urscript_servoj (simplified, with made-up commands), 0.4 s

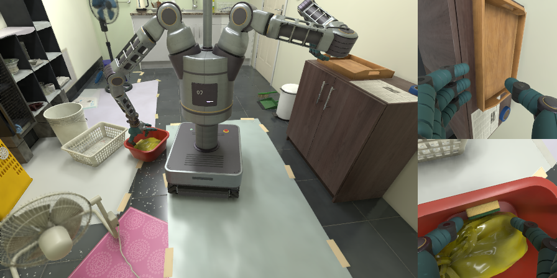R joints 80 107 -37 63 147 10 6, -236 -638 115, -35 -10 -93, -80 55 24, 109, tips 0 -71 231, 37 164 206, 0 67 234, -37 164 207. L joints 63 82 -109 132 -43 -102 -81, -267 815 935, -14 69 -71, -15 69 71, 79, tips 0 55 232, 37 -52 235, 0 -52 234, -37 -52 234. Torso joints 9. Camera 1314 109 1287, -81 -6 -59, -8 100 1
right: servoj([1.3996, 1.8689, -0.6456, 1.0918, 2.5721, 0.1703, 0.1032])
right: rq_move(117)
right: set_thumb([0.000, -0.071, 0.231])
right: set_index([0.037, 0.164, 0.206])
right: set_middle([0.000, 0.067, 0.234])
right: set_ring([-0.037, 0.164, 0.207])
left: servoj([1.0978, 1.4313, -1.9026, 2.3087, -0.7494, -1.7725, -1.4148])
left: rq_move(155)
left: set_thumb([0.000, 0.055, 0.232])
left: set_index([0.037, -0.052, 0.235])
left: set_middle([0.000, -0.052, 0.234])
left: set_ring([-0.037, -0.052, 0.234])
set_torso([0.009])

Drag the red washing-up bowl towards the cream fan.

right: servoj([1.3268, 1.7876, -0.6761, 1.2743, 2.5847, 0.2534, 0.1106])
right: rq_move(119)
right: set_thumb([0.000, -0.070, 0.231])
right: set_index([0.037, 0.164, 0.207])
left: set_index([0.037, -0.053, 0.234])
left: set_middle([0.000, -0.053, 0.234])
